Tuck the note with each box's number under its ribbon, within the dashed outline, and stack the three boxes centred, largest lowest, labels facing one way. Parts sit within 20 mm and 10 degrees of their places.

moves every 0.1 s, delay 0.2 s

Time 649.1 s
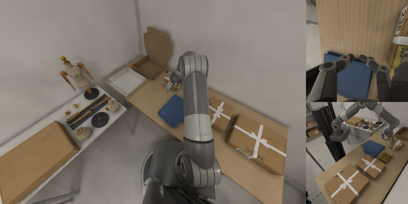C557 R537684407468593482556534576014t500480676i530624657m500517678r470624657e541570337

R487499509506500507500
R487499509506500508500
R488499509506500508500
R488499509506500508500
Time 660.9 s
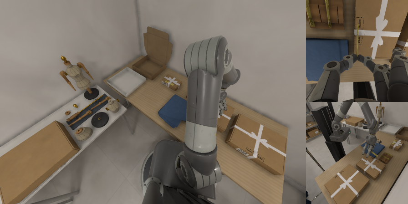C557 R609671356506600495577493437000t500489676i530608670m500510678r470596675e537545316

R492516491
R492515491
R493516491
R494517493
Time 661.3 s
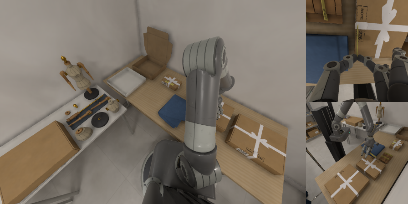C557 R605679352506600495577493437000t500489676i530608670m500510678r470596675e536546317

R496517495
R498515496t500504498m500493497r500499501
R499509497t500501499m500498499
R501502498t500499500m500501500r500500499
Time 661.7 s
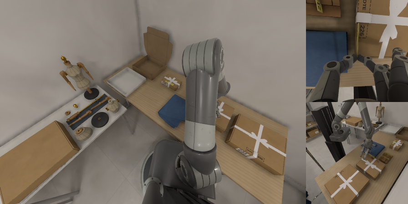C557 R603686349506600495577492437000t500489676i530608670m500510678r470596675e536548319

R502500498t500498500m500502500r500500499
R502500498t500497500m500503500
R503500497t500495500m500504500r500501500
R504499496t500493500i500508494m500506500r500511495
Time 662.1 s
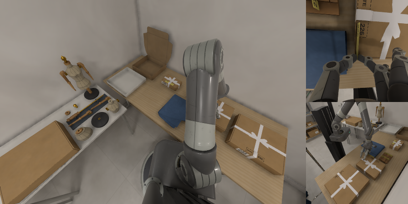C557 R603688348506600495577493437000t500488676i530608670m500511678r470595675e537548320

R503498497i500509494m500504500r500520490
R501497497501500502500i500509493r500523486
R497497498502500503500i500508493m500501500r500517488
R496497499503500503500i500505496r500510492
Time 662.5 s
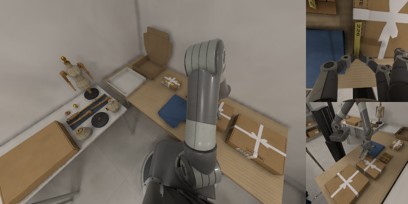C557 R604688346506600495577493437011t500482676i530613666m500517678r470605671e538548320

R495498499503500503500i500505496r500506495
R495498498503500503500i500505496
R495497499503500503500i500505496
R495497499502500503500i500505496
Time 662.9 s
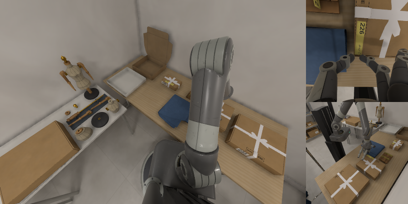C557 R603687345501600499577499436013t500480676i530619662m500517678r470623659e542545317

R495498499502500504500
R495499499502500503500
R497499499502500502500
hold
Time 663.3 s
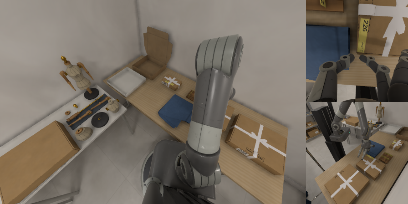C557 R600686345496600503577505437013t500480676i530623658m500517678r470624657e545543314

hold
hold
hold
hold
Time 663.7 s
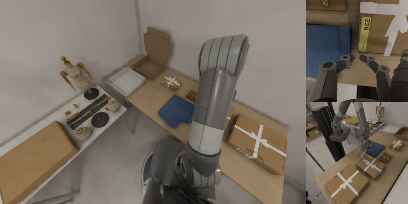C557 R599685345495600505577507437013t500480676i530625657m500517678r470624657e545542313

hold
R499505500
R499509500
R499509500
R501507501
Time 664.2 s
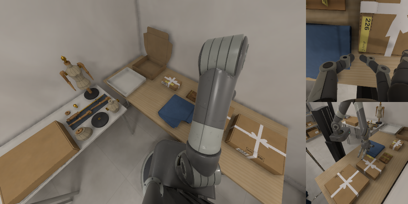C557 R599687345494600505577507437013t500480676i530625657m500517678r470624657e546542313

R505504505
R509501510
R511500513
R511500513
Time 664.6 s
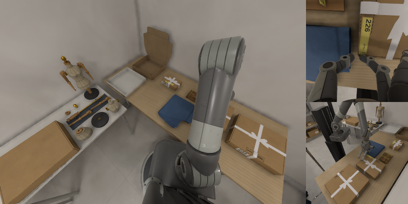C557 R600689347495600505577507437013t500480676i530625657m500517678r470624657e547544316

R511500512
R511500512
R511500513
R511500513
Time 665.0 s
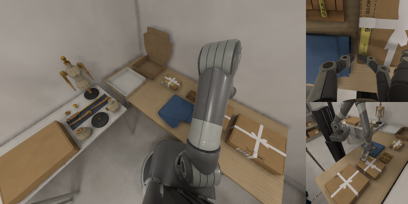C557 R605689352494600505577507437013t500480676i530625657m500517678r470624657e549548319

R511500512
R510499510
R505496505
R500493501
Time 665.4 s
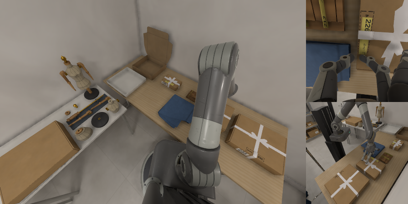C557 R610689358494600505577507437013t500480676i530625657m500517678r470624657e551551322

hold
R499499499
hold
hold
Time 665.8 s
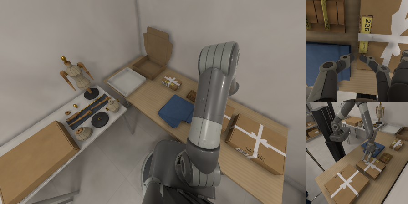C557 R611688359495600505577507437013t500480676i530625657m500517678r470624657e551551322

hold
R499488502501500499500t500502499m500498499
R498475505502500497500t500504499i500496503m500493498r500496504
R496466509504501495500t500501500i500499500m500499500r500501500e479482482
R493464515506501493500t500503499i500497502m500496499r500497502
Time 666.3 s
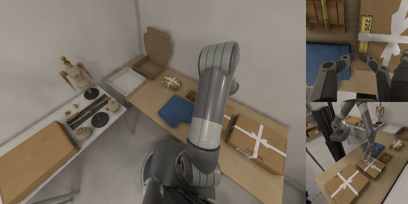C557 R610686359495600505577507437013t500481676i530625657m500517678r470624657e550549321

R489464523509501490500t500499500i500503498m500503501r500502498
R486465530511501488500t500502500i500501500m500498500r500501499
R481474537512501487500t500504499i500494505m500494498r500499500
R477487543512501487500r500494504
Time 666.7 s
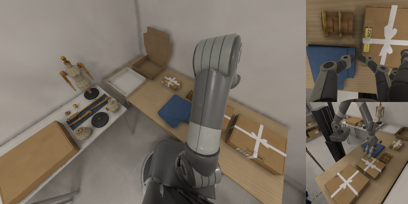C557 R608670366506599515577505436007t500483675i530623658m500513677r470620661e540541311

R475502544510502488500t500499501i500502498m500503501r500505496
R475514543508502489500r500511490
R478528538506501490500
R480538531505501490500r500505496
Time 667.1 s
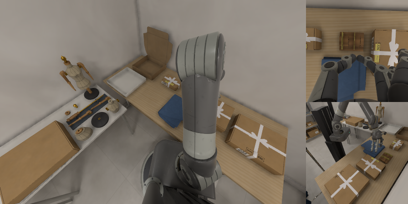C556 R599663384525592531576501435000t500486675i530619662m500509676r470614666e526540307

R485541522504501492500
R488540515503501494500t500499500r500505496
R493533510503501496500r500502498
R495525506502500497500
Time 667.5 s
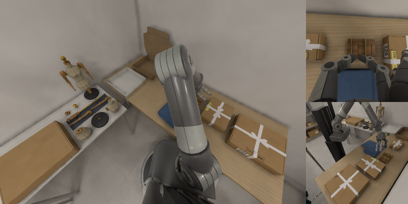C557 R590677398538585537575496434008t500484676i530624657m500515678r470622659e515553318

R498515503501500498500r500501499
R499508502r500503497
R499503501
hold
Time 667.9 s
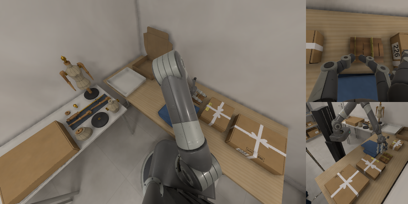C557 R588688402543582539574493433008t500483676i530624657m500515678r470622659e513560324

hold
hold
hold
hold
hold
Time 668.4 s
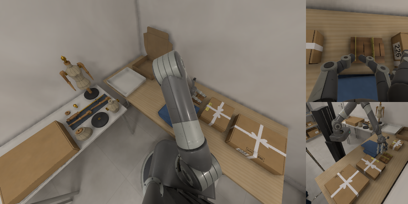C557 R588689402543582539574494433008t500483676i530624657m500515678r470622659e513560325

R499508499
R498516498500499500500
R499517499
R500515499
R499514499
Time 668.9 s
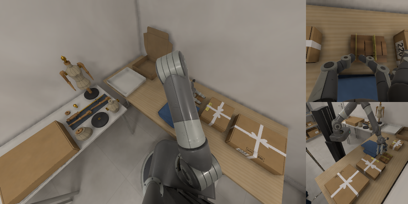C557 R587694401542582539574493433008t500483676i530624657m500515678r470622659e516561326

R499512500
R500507500
hold
hold
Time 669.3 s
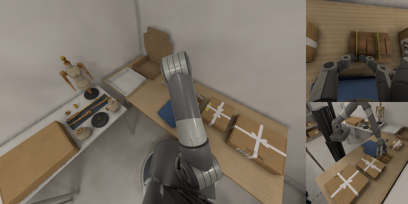C557 R587699401542582539574493433008t500483676i530624657m500515678r470622659e521563329

Rt500504500m500497500r500502498
Rt500505500m500496500
hold
Rt500505500m500496500r500503497
R500499500t500505500m500496500
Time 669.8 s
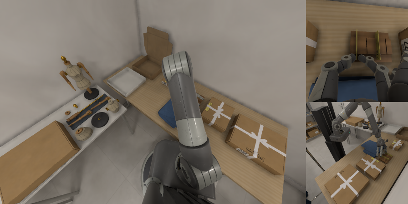C557 R587699401542582539574494433004t500485676i530624657m500513678r470622660e522563329

R500496500t500500501m500499500
R500492500t500502499i500499501m500496498r500503497
R500489500t500505497i500493506m500492496r500499501
R500486500m500492496r500495504
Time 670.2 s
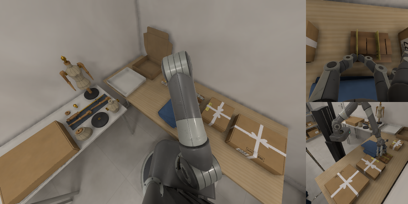C557 R587699401542582539574494433000t500488676i530624657m500511678r470621660e521562329

R500479500t500506498i500492506m500491497r500492506
R500473500i500492506m500492497r500492506
R500476500i500492506r500492506
R500483500i500492505r500492505
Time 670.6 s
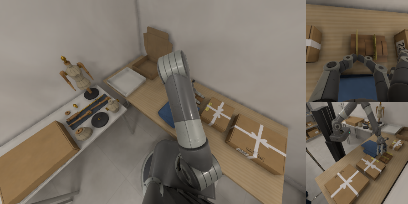C557 R587692401542582539574494433000t500489676i530617663m500510677r470616665e516560325

R501491500i500492505r500495503
Ri500492505
Ri500492505r500496502
hold
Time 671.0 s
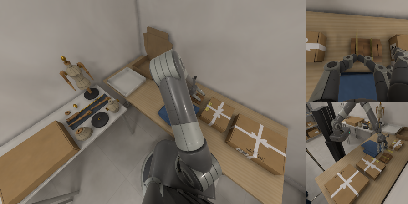C557 R587684401542582539574494434000t500489676i530607670m500510678r470606671e511558322

R501498499r500495503
R507488495501502502500r500495502
R514477489501504504500
R521469484502505506500
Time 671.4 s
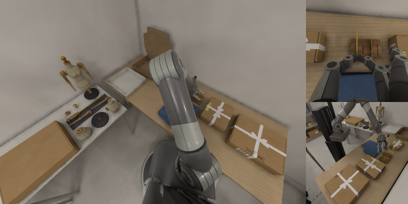C557 R587683401542582539574494433000t500489676i530600675m500510678r470602673e511558321

R525467480502506507500r500496502
R531468474503508508500
R535472468504510509500
R539479464505512509500
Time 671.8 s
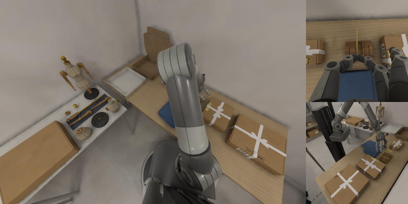C557 R596671395538584539569502428000t500489676i530599675m500510678r470598675e518548314

R540487460506513509500
R539493457506513508500
R538497456506513507500
R536499454506514506500
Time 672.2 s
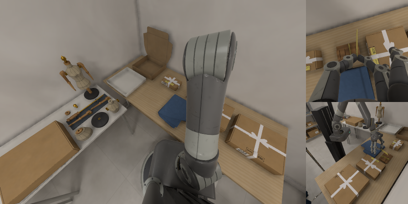C557 R612662379533586539554516418000t500489676i530599675m500510678r470595677e534536303

R535500452506516506500
R533500450505516505500
R531501449504516504500
R529501448502518504500
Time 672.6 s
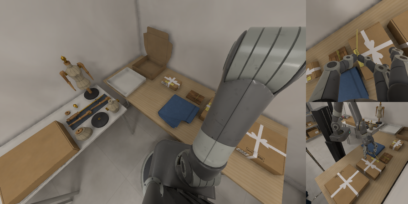C557 R628661358534585540533530410000t500489676i530599675m500510678r470595677e551529291

R527500447500518505500
R523500450498517506500
R520500454496516507500e494505516
R519501455494517509500e493510528
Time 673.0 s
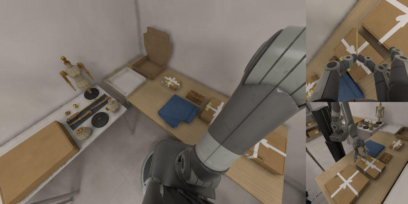C557 R642660335537586535506535406000t500489676i530599675m500510678r470595677e556527284

R519501450492519512500e498517539
R520501446491520515500
R518503446490520517500
R515507449490519517500
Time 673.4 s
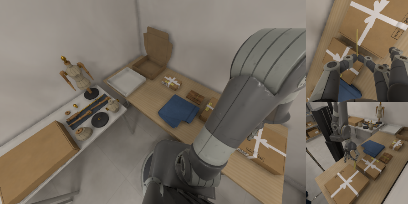C557 R650661313531593519476527407000t500489676i530599675m500510678r470595677e555531294

R513510455491517517500
R510512463493514515500
R507512472495510511500
R503509482497506508500
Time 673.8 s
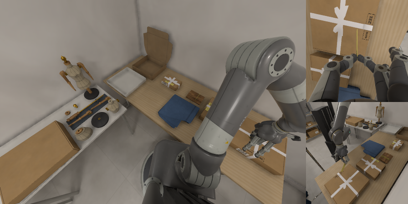C557 R656664290509600500446505416000t500489676i530599675m500510678r470595677e568543309

R501505490498504504500
R501502495499502502500
hold
R500500500
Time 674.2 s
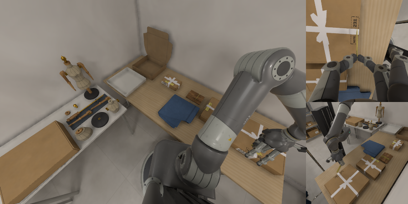C557 R658668281496600494437493423000t500489676i530599675m500510678r470595677e579550312

hold
hold
hold
hold
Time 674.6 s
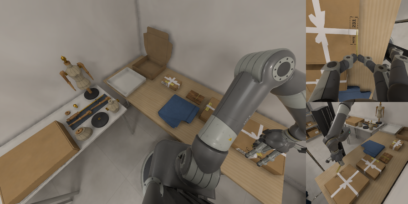C557 R658668280495600494436492423000t500489676i530599675m500510678r470595677e580551312

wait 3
R495509502
R490518504
R488519506
R489516507
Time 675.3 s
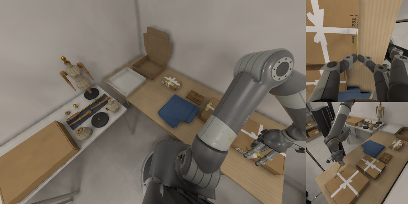C557 R656671281495600494437492423000t500489676i530599675m500510678r470595677e580551313

R490516507
R491516508
R492516507
R493517506
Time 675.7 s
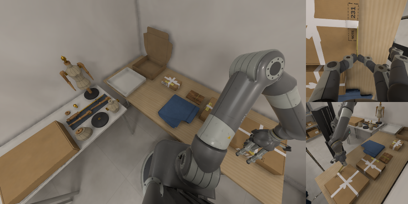C557 R652678284495600494436492423000t500489676i530599675m500510678r470595677e579553316

R495517504
R496515503t500504498m500494498
R498509502t500501499m500498499
R501502502t500499500m500501500
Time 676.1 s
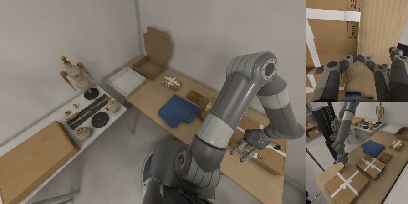C557 R649686286495600494437492423000t500489676i530599675m500510678r470595677e579557319

R502500502t500497500m500502500
R502500503t500496500m500503500
R503499504t500495500m500504500
R503499504t500493500i500512493m500506500r500515492
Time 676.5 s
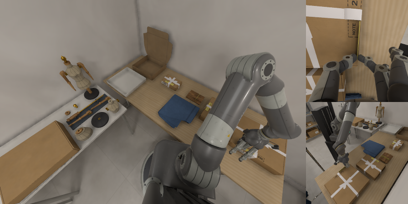C557 R649687287495600494436492423001t500487676i530599675m500512678r470595677e580558320

R503498505501500499500i500515491m500504500r500520488
R502497506502500498500i500514491r500521487
R500497506502500498500i500509493r500516489
R499497505503500497500i500506495r500511492
